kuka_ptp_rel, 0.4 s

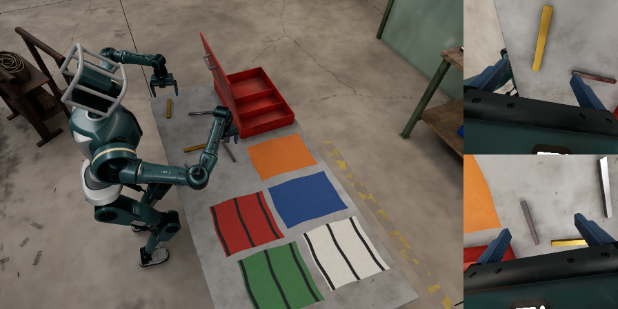R joints 78 26 -69 85 78 -106 -40, 513 -120 129, -1 -1 -100, -100 -9 1, 110. L joints 67 84 -61 127 92 -97 -63, 331 345 130, 0 -1 -100, 96 -27 0, 110. Torso joints 338. Base. Camera 240 -1089 1319, 19 59 -78, 94 -34 -3

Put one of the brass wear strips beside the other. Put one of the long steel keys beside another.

R: PTP_REL {A1 0.01, A2 0.03, A3 0.01, A4 0.11, A5 0.01, A6 -0.03, A7 0.08}
L: PTP_REL {A1 0.00, A2 0.09, A3 0.01, A4 0.07, A5 0.03, A6 0.04, A7 -0.01}
SET_base({forward 19.5, left 22.1, turn_left 0.34})
